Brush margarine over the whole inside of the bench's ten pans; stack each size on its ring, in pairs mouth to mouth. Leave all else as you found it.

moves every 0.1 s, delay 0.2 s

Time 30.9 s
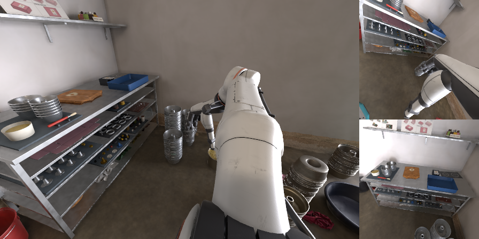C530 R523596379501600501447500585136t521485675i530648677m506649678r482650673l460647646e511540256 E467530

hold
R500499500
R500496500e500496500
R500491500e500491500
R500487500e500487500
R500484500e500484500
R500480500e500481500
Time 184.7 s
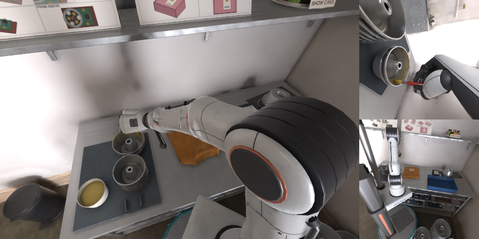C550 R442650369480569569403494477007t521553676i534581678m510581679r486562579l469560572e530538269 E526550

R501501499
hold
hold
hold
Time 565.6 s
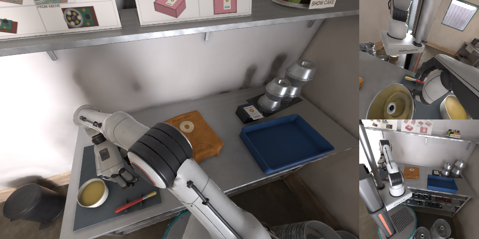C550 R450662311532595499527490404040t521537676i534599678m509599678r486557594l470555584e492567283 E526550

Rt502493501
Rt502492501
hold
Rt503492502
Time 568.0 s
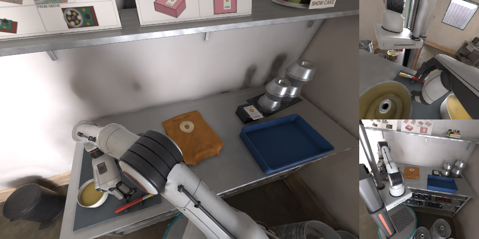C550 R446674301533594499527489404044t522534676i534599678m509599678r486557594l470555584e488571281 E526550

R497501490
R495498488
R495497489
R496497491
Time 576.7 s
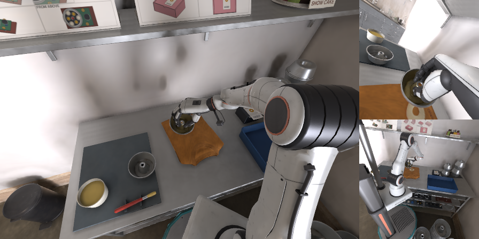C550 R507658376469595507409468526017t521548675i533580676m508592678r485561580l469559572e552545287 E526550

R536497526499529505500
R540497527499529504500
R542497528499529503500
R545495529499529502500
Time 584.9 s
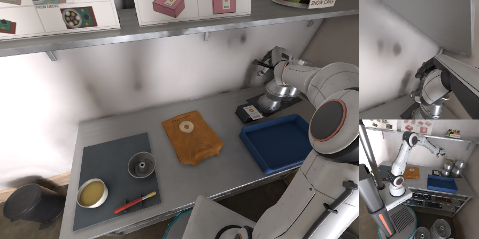C550 R613608430504579561546444569047t521532677i533600678m509601678r486557594l470555585e563540276 E526550

R444521466504479492500
R446523467503477493500
R447526466501474494500
R449527467500473494500
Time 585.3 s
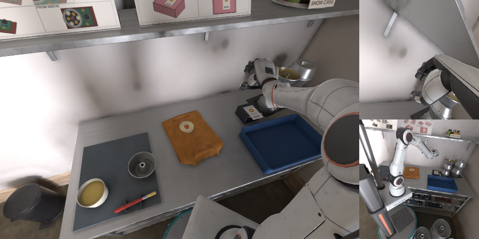C550 R592613418500574567523435572047t521532677i533600678m509601678r486557594l470555585e558536266 E526550

R450529468499471494500
R451530469498470495500
R455529470496470496500
R457528469495470496500
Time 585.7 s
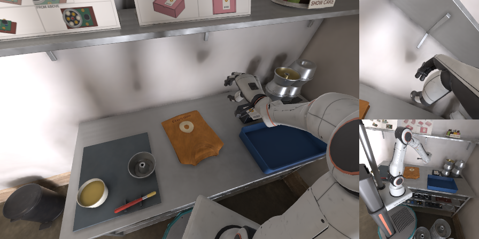C550 R565626403482574565482433572047t521532677i533600678m509601678r486557594l470555585e559535265 E526550

R459526469495469496500
R462524469495470496500
R464523468494470495500
R465521467493470495500
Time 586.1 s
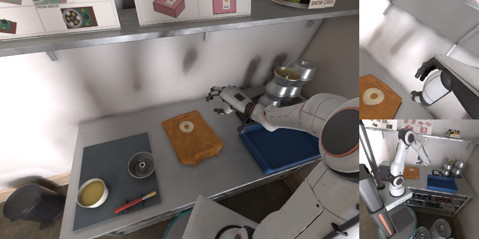C550 R544638389463579548448439560047t521532677i533600678m509601678r486557594l470555585e561538271 E526550

R473516474494477496500
R489507488497489498500
hold
R502499500
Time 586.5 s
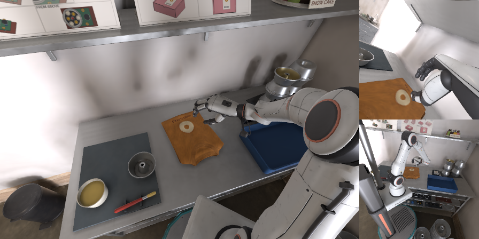C550 R529647375454585525424448539047t521532677i533600678m509601678r486557594l470555585e562541278 E526550

hold
hold
hold
hold
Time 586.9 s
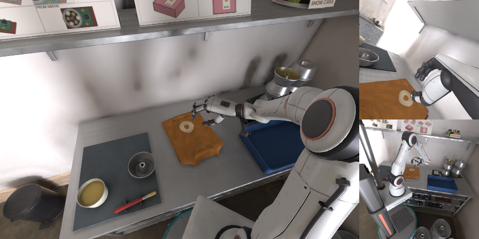C550 R529648374454586523422449537047t521532677i533600678m509601678r486557594l470555585e562541279 E526550

R501499499
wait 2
R500499499
R498500497500498500500t500503500i500497500m500498500
R486505485498488497500t500505500i500495500m500492500
R473511473496477495500t500505500m500491500
R467512468495473493500t500505500i500495500m500496500
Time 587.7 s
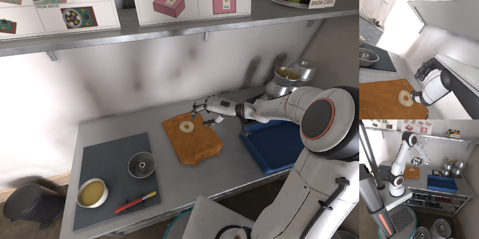C550 R529648374454586522422449537047t521532677i533600678m509601678r486557594l470555585e562542280 E526550

R468511467495472493500t500504500i500495500m500497500
R468508466495471493500t500504500
R468506466495471492500i500499500l500500499
R467505466495471492500t500508498i500496499m500495499r500501497l500501497
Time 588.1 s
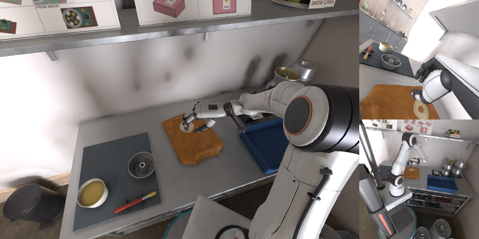C550 R516654361458591500409459507033t522539677i533593678m509593678r486557594l470555585e558544285 E526550

R467504466495472492500t500501500i501500500m500500501r500500501l500501500
R467503466495472492500i500501500m500501500r500500501l500500501
R466502466496472492500
R465502465496471492500m500501500
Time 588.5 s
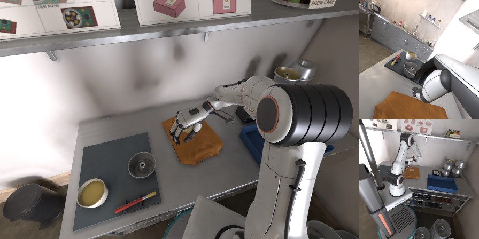C550 R503657345475594478409470470023t522545676i534589678m509589677r486557592l470556583e548547290 E526550

R466502465496472493500
R465502463496472492500
R466503463497473492500
R465505461497472492500
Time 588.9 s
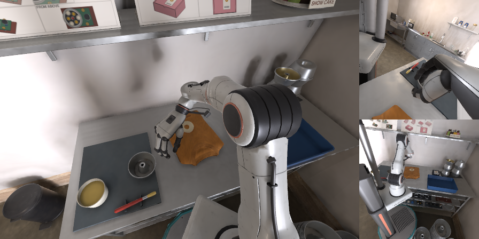C550 R491658332497595468424477439028t522542677i533591678m509591678r486557594l469556585e534550293 E526550

R466507460497472492500
R467509459497472491500
R469511459498473491500
R469514457498473491500
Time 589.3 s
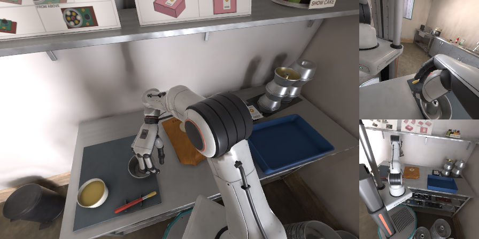C550 R475660314527591470458483411028t522542677i533591678m509591678r486557594l469556585e516556291 E526550

R471515457499473491500
R473518455499473491500
R476519455500474491500
R480519459500476491500
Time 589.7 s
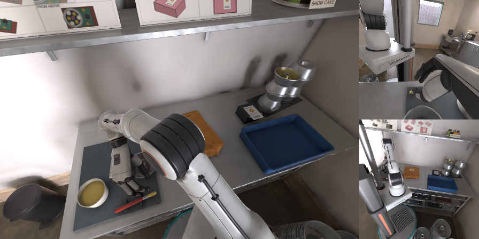C550 R463666298550585484496484401028t522542677i533591678m509591678r486557594l469556585e496565284 E526550

R484517464501480493500
R489513472501485495500
R493508481500489497500
R497504491500495499500
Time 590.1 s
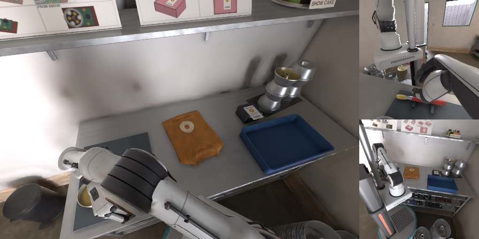C550 R455673283562578503527483405028t522542677i533591678m509591678r486557594l469556585e479576272 E526550

hold
R502500501
hold
hold
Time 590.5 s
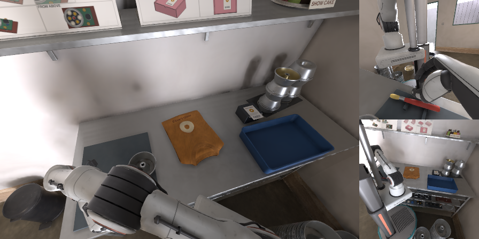C550 R452676276565575513539483409028t522542677i533591678m509591678r486557594l469556585e475579267 E526550

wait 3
R502499501
hold
hold
R502500500
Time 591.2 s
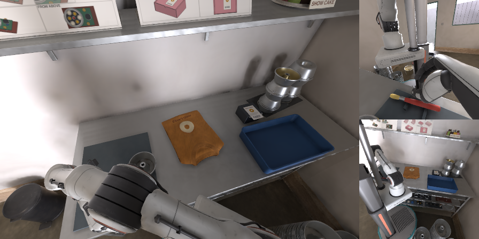C550 R452676277564575513538483409028t522542677i533591678m509591678r486557594l469556585e475579267 E526550

hold
R501500501
R498504507500503500500
R494510513500506500500
R493514516500506500500
R494515514500505500500
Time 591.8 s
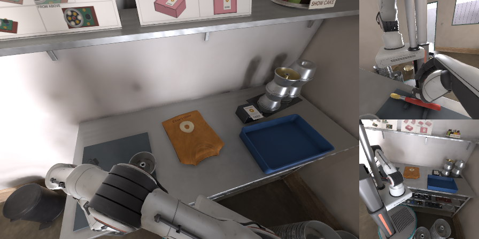C550 R452676277564575512538483409028t522542677i533591678m509591678r486557594l469556585e475580268 E526550

R496514510500504501500
R499514506
R500513503
R500512502
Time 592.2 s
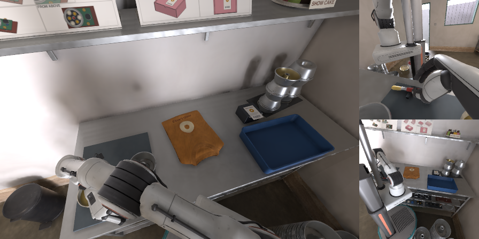C550 R448683283566575506529482406028t522542677i533591678m509591678r486557594l469556585e473589274 E526550

R500506501
hold
hold
R501499500500500500500t499503500i500498500m500497500
